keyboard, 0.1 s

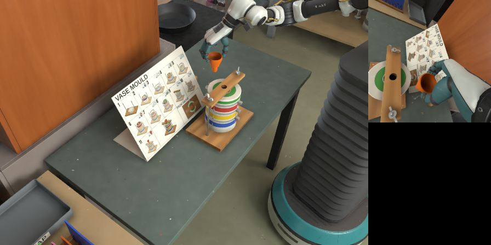R 127 846 1173, 4 100 3, -95 4 -30, 51, tips 15 14 124, 24 80 125, 6 80 125, -10 43 56, -22 42 51. Base. Camera 1148, 0 72 69, 100 0 0

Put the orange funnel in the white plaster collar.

> d5 r3 s12 q2 x15
